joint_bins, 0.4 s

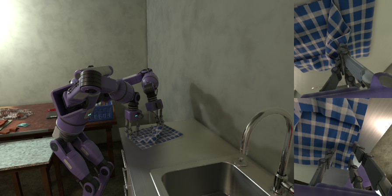R joints 147 63 -112 124 -72 66 119, 466 -65 934, -3 -5 -100, -62 -78 6, 46. L joints 132 63 -91 109 88 -69 39, 623 24 983, 32 -11 -94, 60 79 11, 0. Torso joints 363. Camera 942 -1040 1463, -35 90 -26, 94 35 -2

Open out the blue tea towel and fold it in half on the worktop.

128 124 129 124 130 130 128 72 128 128 128 128 128 128 128 0 128
